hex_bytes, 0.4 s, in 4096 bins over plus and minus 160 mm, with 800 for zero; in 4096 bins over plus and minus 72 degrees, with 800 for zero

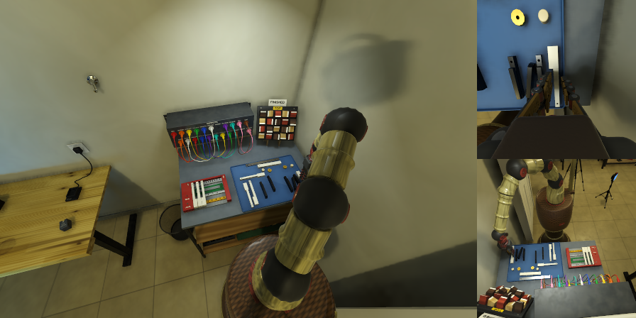R 410 910 619, 0 100 0, 97 0 24, 21. Base. Camera 964, 0 77 64, 100 0 0

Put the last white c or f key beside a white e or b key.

8008098AF8037FC800EDD800800800
